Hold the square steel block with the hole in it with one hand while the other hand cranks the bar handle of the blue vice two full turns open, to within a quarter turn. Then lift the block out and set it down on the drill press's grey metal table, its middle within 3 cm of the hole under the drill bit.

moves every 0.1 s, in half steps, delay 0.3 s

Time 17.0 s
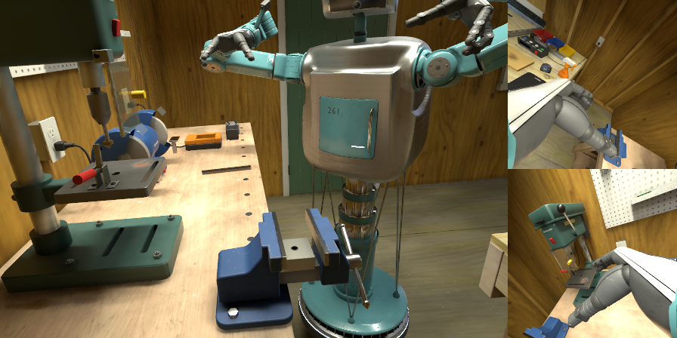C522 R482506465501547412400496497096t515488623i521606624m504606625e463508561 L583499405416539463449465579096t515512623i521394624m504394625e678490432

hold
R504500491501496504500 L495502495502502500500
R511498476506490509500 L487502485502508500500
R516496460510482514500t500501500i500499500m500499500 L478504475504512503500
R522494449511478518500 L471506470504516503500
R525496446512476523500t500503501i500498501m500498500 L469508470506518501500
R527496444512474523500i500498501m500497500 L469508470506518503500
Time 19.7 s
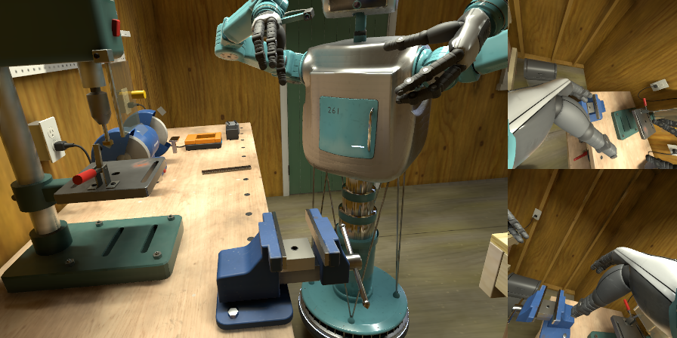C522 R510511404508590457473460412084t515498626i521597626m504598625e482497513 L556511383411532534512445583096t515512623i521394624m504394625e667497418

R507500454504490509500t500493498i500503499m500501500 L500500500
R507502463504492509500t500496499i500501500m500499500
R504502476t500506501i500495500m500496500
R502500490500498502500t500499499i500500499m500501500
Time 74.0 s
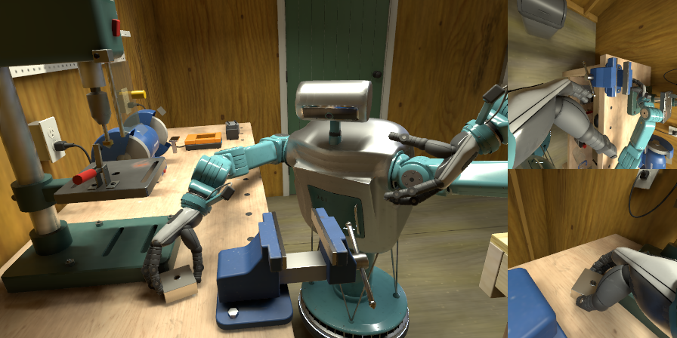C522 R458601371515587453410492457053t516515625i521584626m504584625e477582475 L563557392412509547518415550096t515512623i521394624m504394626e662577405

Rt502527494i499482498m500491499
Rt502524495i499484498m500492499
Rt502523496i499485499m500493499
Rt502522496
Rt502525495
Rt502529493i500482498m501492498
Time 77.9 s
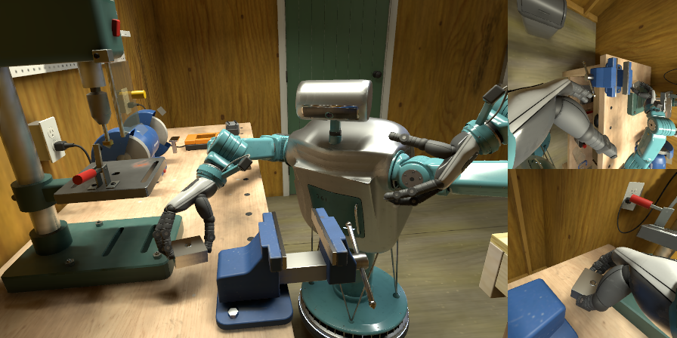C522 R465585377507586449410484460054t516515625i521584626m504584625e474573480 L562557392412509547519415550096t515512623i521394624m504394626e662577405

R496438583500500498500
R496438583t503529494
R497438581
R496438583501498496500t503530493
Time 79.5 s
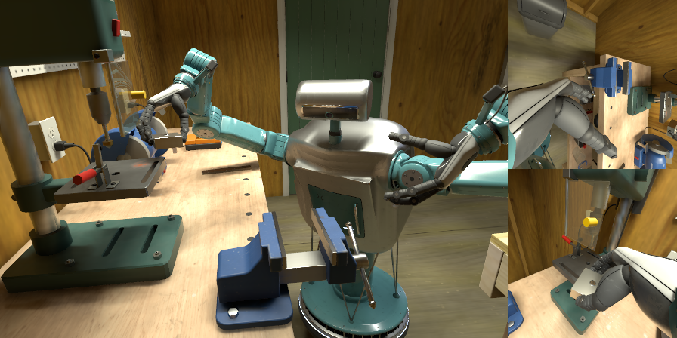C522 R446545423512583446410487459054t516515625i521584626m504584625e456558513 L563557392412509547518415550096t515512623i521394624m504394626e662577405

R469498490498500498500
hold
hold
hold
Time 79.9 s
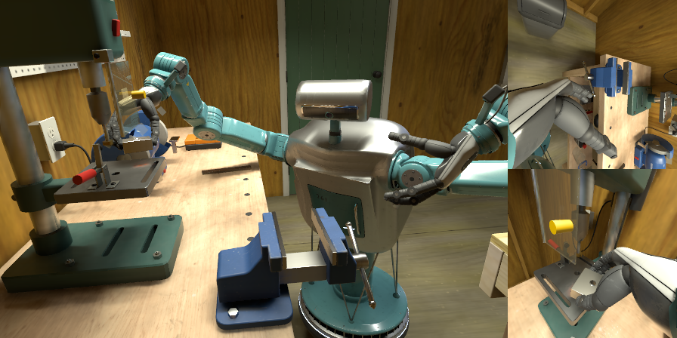C522 R432545420516582445410490458054t516515625i521584626m504584625e458558510 L562557392412509547518415550096t515512623i521394624m504394626e662577405

R500500502t501530493i499480498m501489497
hold
hold
hold
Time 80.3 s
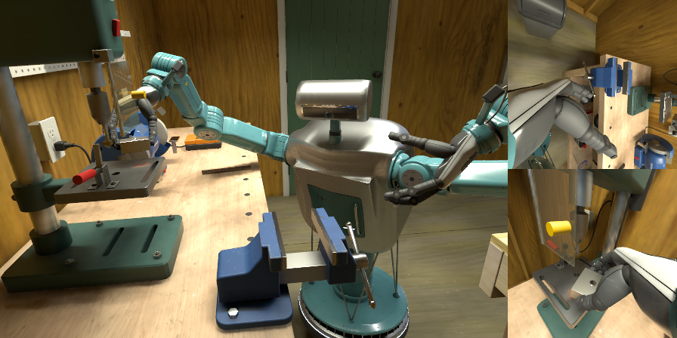C522 R431545419516582445410489458054t516515625i521584626m504584625e458558509 L562557392412509547518415550096t515512623i521394624m504394626e662577405

Rt503530493
hold
hold
hold
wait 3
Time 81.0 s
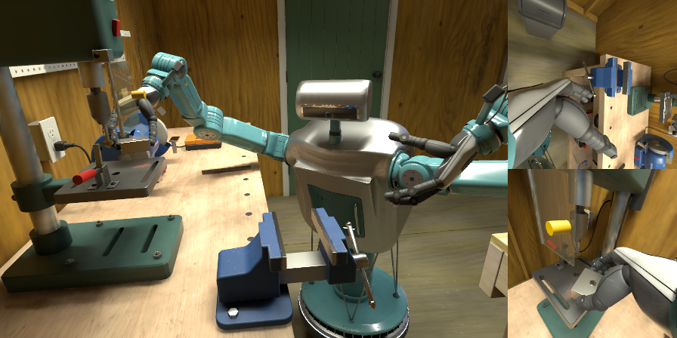C522 R431545420516582445410489458054t516515625i521584626m504584624e458558509 L563557392412509547518415550096t515512623i521394624m504394626e662577405

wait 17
R500500498
R494506489
R490514478498498498500t503528494m500489498
R485522471497498495500t502526495i500482498m500490498
R484522466495498495500t502523496i500484498m500491498
R486516469493498495500t501519497i500486499m500492499
R489512471491500494500t501514498i500490499m500495499
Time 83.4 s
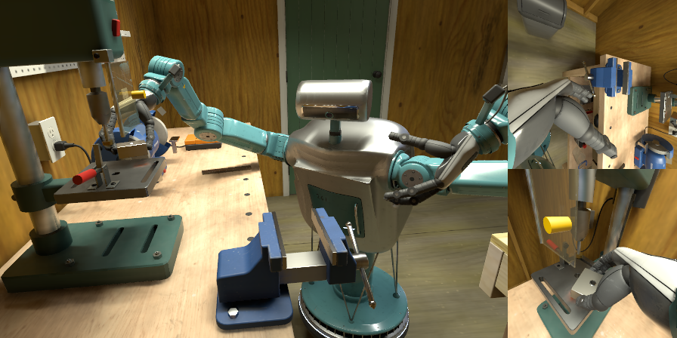C522 R430547417517582445410490458054t516515625i521584626m504584624e459559507 L563557392412509547518415550096t515512623i521394624m504394626e662577405

R491508474489500494500t500505500i500497500m500498500
R490506476489500494500t501500500i500501500m500501500
R492506476491500494500t500501500
R492504478493502497500t499500499i500497500m500498501
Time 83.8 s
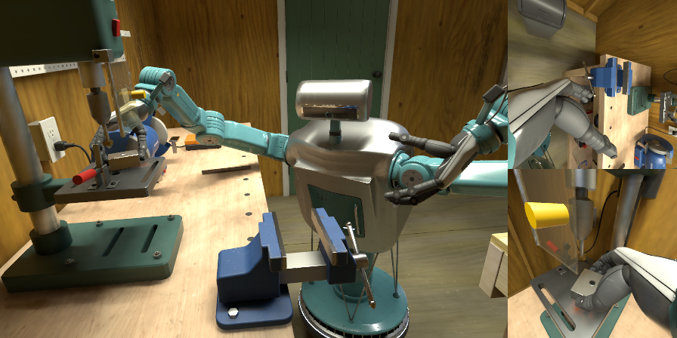C522 R427550410521577440410492458055t516513625i521584626m504583624e460561503 L563557392412509547518415550096t515512623i521394624m504394626e662577405

R494502480494500499500t499504499i500498500m500499501
R495502483494500499500i500497500
Rt501502500i500501500m500501499
R499500496t501500501i500502500m500501499
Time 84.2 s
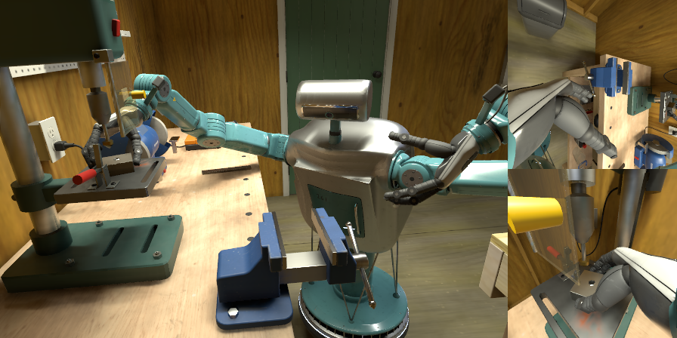C522 R425551405524573436409492458058t515511624i521584626m504583625e461562500 L563557392412509547518415550096t515512623i521394624m504394626e662577405

Rt501499501i500502500m500502499
Rt500498501i500503500m500503500
Rt500497500i500503500m500504500
Rt500493500i500506500m500506500
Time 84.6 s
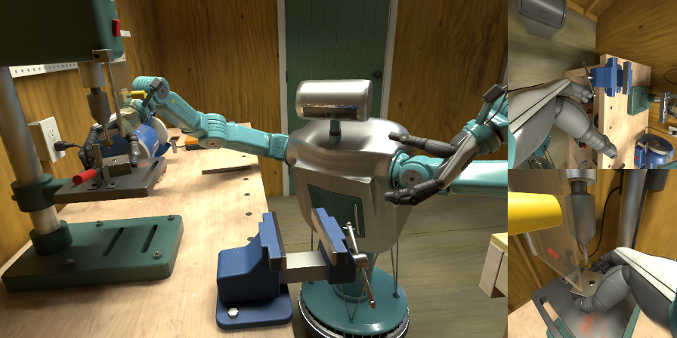C522 R425551403524571434409492458059t516511625i521585626m504584624e462562498 L563557392412509547518415550096t515512623i521394624m504394626e662577405

Rt500491500i500507500m500507501
Ri500504500
Ri500502500
Rt500498499
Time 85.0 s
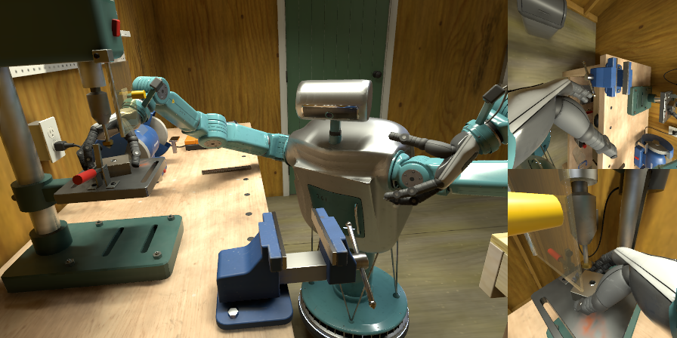C522 R425551403524571434409492458069t516506625i521590626m504590624e462562498 L563557392412509547518415550096t515512623i521394624m504394626e662577405

R500498500
hold
hold
hold
hold
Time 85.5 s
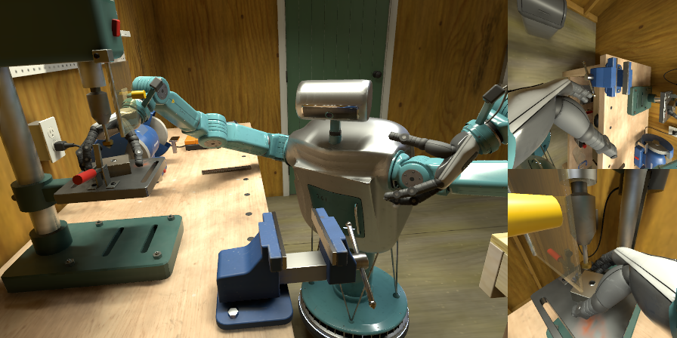C522 R425551403524571434409492458079t516500624i521594626m504594625e462562498 L563557392412509547518415550096t515512623i521394624m504394626e662577405

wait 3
R495490515t500499500i500501500m500502500
R490480531t500497500i500503500m500503500
R489470545502500500500i500503500m500504500
R494468554504502503500m500502500
R506464564505504507500t500496500i500504500m500504500
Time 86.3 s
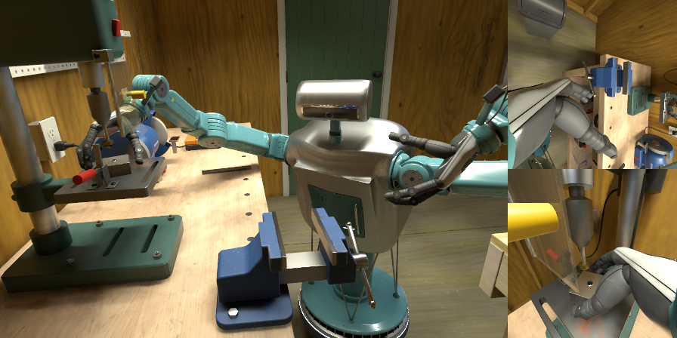C522 R424550405524571434409492458080t515499624i521594626m504595625e462562499 L563557392412509547518415550096t515512623i521394624m504394626e662577405

R516462574508506512500t500497500i500503500m500502500
R528464579509506516500t500494500i500506500m500506500
R534464580511508516500t500498500i500502500m500503500
R538470578511508516500t500496499i500504499m500505500
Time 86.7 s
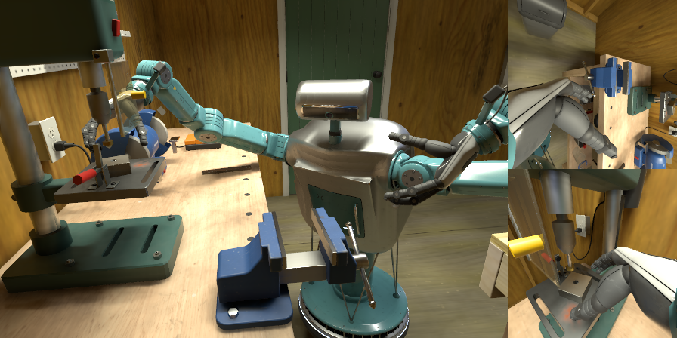C522 R424543417520574436409490460089t515495624i521599626m504599626e459559507 L563557392412509547519415550096t515512623i521394624m504394626e662577405

R541474573511506516500t500498500i500501500m500502500
R537482562510504514500t500497499i500503499m500504500
R529486548508504512500
R517492526
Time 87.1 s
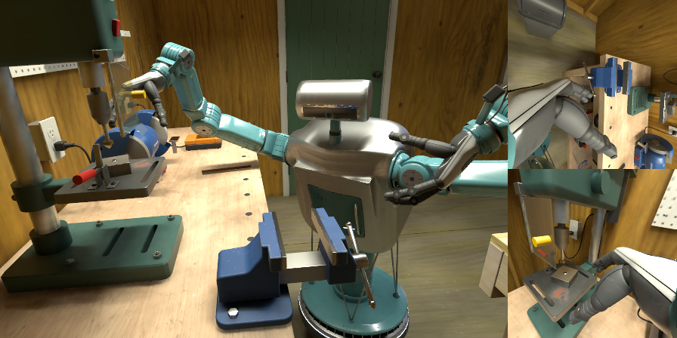C522 R431536434506580440409481465096t515491624i521604625m504603626e455557520 L563557392412509547519415550096t515512623i521394624m504394626e662577405

R507498507t500499500
hold
R500500500
R500498500502500500500
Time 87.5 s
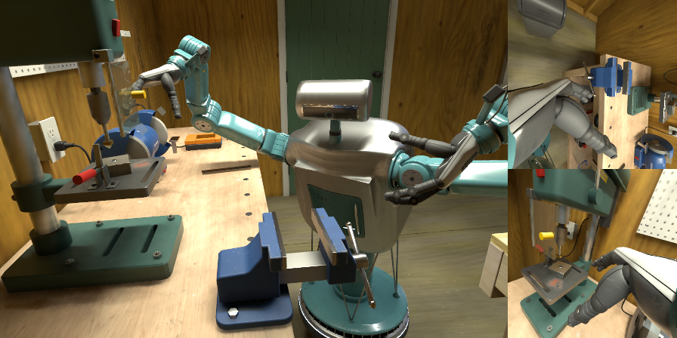C522 R436533443499583444409476466096t515488623i521606624m504606626e454555526 L563557392412509547519415550096t515512623i521394624m504394626e662577405

hold
hold
R500502500
hold
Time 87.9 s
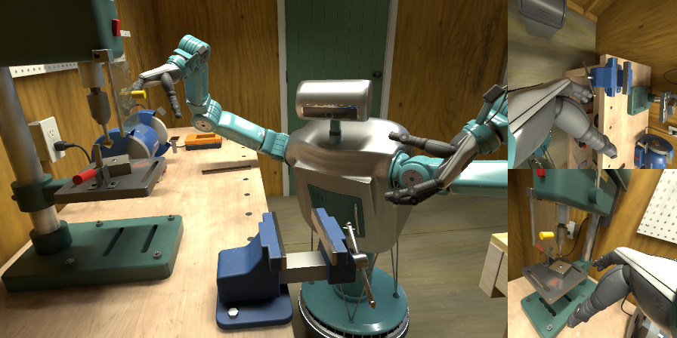C522 R436533443499583444409476466096t515488623i521606624m504606626e455555526 L563557392412509547518415550096t515512623i521394624m504394626e662577405

hold
hold
hold
hold
hold
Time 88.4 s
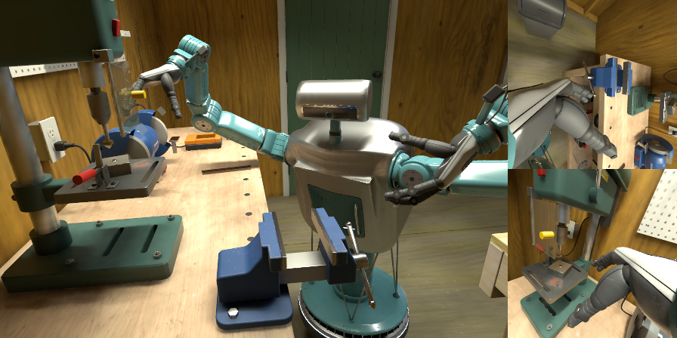C522 R436533443499583445409476466096t515488623i521606624m504606626e455555526 L563557392412509547518415550096t515512623i521394624m504394626e662577405

hold
hold
hold
hold
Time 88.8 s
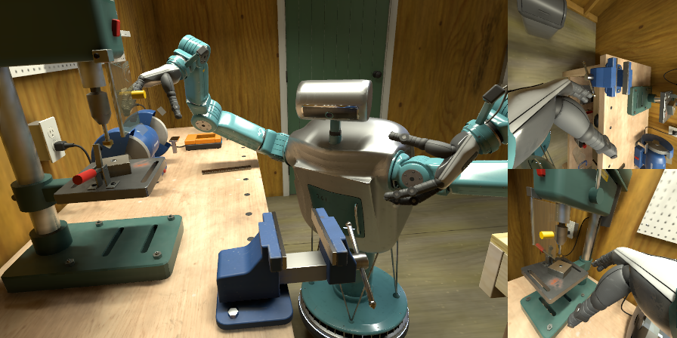C522 R436533443499583445409476466096t515488623i521606624m504606626e455555526 L563557392412509547518415550096t515512623i521394624m504394626e662577405

done
